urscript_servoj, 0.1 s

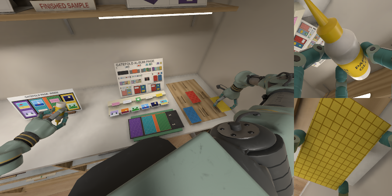R joints 44 89 -84 51 136 -69 78, 227 -776 85, 0 0 -100, -24 -97 0, 110, tips 0 -65 147, 53 32 147, -54 32 147. L joints 55 68 -77 126 7 -31 -23, 542 205 265, 81 -51 -30, 58 78 25, 34, tips 0 35 147, 19 -9 145, -15 -12 144. Torso joints 493. Base. Head -29 49. Camera 93 -39 685, 58 -31 -75, -48 -88 0
servoj([0.7734, 1.5516, -1.4689, 0.8968, 2.3766, -1.2091, 1.3571]) # right
rq_move(57) # right
set_thumb([0.000, -0.065, 0.147]) # right
set_index([0.053, 0.032, 0.147]) # right
set_middle([-0.054, 0.032, 0.147]) # right
servoj([0.9587, 1.1826, -1.3472, 2.1948, 0.1201, -0.5444, -0.3947]) # left
rq_move(194) # left
set_thumb([0.000, 0.035, 0.147]) # left
set_index([0.019, -0.009, 0.145]) # left
set_middle([-0.015, -0.012, 0.144]) # left
set_torso([0.493])
set_base([0.000, 0.000, 0.0000])
set_head([-0.4981, 0.8502])

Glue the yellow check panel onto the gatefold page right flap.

servoj([0.7785, 1.5655, -1.4651, 0.9327, 2.3521, -1.2033, 1.3844]) # right
rq_move(63) # right
set_thumb([0.000, -0.062, 0.147]) # right
set_index([0.052, 0.031, 0.148]) # right
set_middle([-0.053, 0.031, 0.147]) # right
servoj([0.9523, 1.1898, -1.3428, 2.1830, 0.1087, -0.5207, -0.3935]) # left
rq_move(221) # left
set_thumb([0.000, 0.010, 0.138]) # left
set_index([0.015, 0.001, 0.141]) # left
set_middle([-0.010, 0.006, 0.138]) # left
set_base([0.004, 0.011, 0.0000])
